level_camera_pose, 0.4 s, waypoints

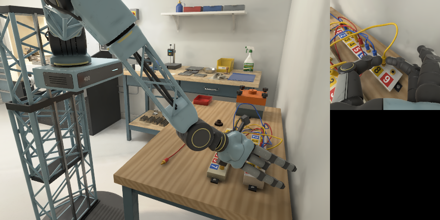R 313 397 622, 84 47 27, 30 1 -95, 8, tips 0 -19 159, 30 94 177, 0 12 162, -30 94 177. Base. Camera 1350, 0 35 94, 100 0 0
R578599405584547527530501405008t500500500i500500500m500500500r500500500 B500500500

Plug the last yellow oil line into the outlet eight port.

R580595406584547526529500404022t500494499i500524486m500509498r500524487
